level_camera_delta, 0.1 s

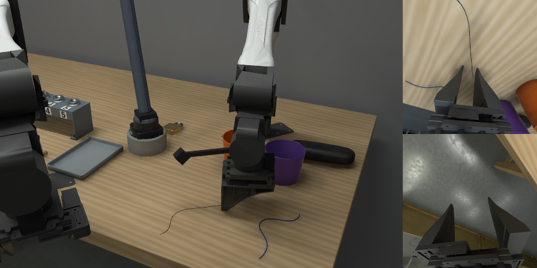R -231 414 466, 3 100 0, 91 -3 42, 75. L 50 521 699, 0 100 -1, 9 1 100, 27. Camera 1333, 0 46 89, 100 0 0

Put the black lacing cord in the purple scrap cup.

R500500500 L500500502501500500483
